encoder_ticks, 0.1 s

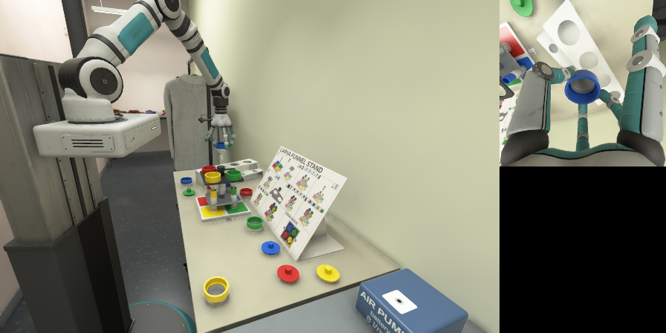R joints -55 39 98 0 42 21, 381 460 205, 0 0 -100, 83 56 0, 55, tips 0 -35 147, 101 -33 139, 21 29 146, -21 29 147, -98 -32 140. Torso joints 865. Base. Camera 442 -684 473, 7 94 -32, 100 -7 2
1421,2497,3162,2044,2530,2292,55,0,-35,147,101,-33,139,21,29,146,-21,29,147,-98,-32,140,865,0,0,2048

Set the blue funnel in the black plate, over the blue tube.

1454,2428,3228,2044,2534,2345,40,0,-31,146,101,-33,139,19,26,146,-19,25,146,-98,-32,140,865,0,0,2048
